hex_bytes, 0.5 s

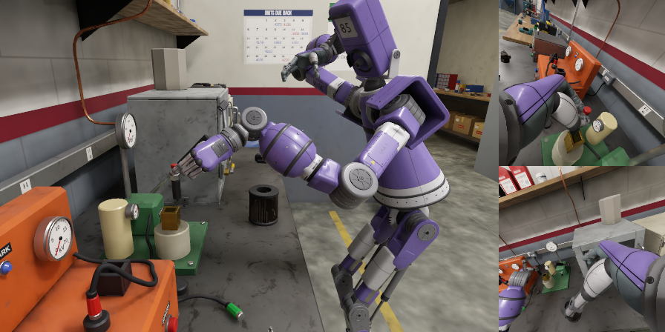R 178 38 1136, -28 65 -71, -94 -4 33, 96, tips 15 -12 123, 21 106 124, 4 106 125, -13 107 122. L -176 248 721, -81 56 15, 17 -1 99, 5, tips 15 -32 124, 16 -57 126, 7 -45 62, -10 -43 56. Camera 1388, 0 31 95, 100 0 0

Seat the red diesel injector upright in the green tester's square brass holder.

80080080080080080000080080080080080080080080080080080080078B81193F7EF7FC81AFFF800800800800800800800800800800800800
